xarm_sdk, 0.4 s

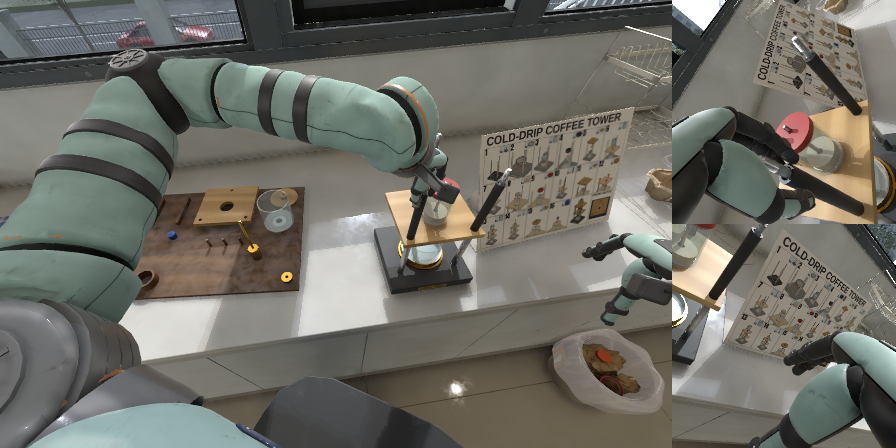R 398 -227 1053, 0 0 -100, 100 0 0, 81, tips 13 -10 103, 18 89 104, 3 90 105. L 467 24 1070, 5 -3 -100, -94 34 -6, 24, tips 13 -20 105, 19 -57 105, 5 -57 106. Base. Head 22 45. Camera 123 30 1384, 58 27 -77, 37 -93 -4
right.set_servo_cartesian([398.3, -226.9, 1053.4, -180.0, -0.2, 89.9])
right.set_gripper_position(850)
right.move_thumb(12.7, -10.4, 103.3)
right.move_index(17.8, 89.0, 104.3)
right.move_middle(3.4, 89.6, 105.3)
left.set_servo_cartesian([467.3, 23.6, 1070.3, -176.5, -0.8, -110.0])
left.set_gripper_position(252)
left.move_thumb(12.8, -20.3, 104.7)
left.move_index(19.4, -57.1, 105.4)
left.move_middle(5.1, -56.6, 105.7)
base.move(0.0, 0.0, 0.0)
head.move(22.1, 44.7)

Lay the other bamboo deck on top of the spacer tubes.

right.set_servo_cartesian([398.2, -226.9, 1053.4, -180.0, -0.2, 89.9])
right.move_thumb(12.6, -10.3, 103.3)
left.set_servo_cartesian([467.7, 23.6, 1074.6, -176.5, -0.8, -110.0])
left.set_gripper_position(293)
left.move_thumb(12.8, -17.3, 104.3)
left.move_index(20.3, -61.2, 105.2)
left.move_middle(5.1, -60.9, 105.2)
base.move(0.0, -0.1, 0.0)
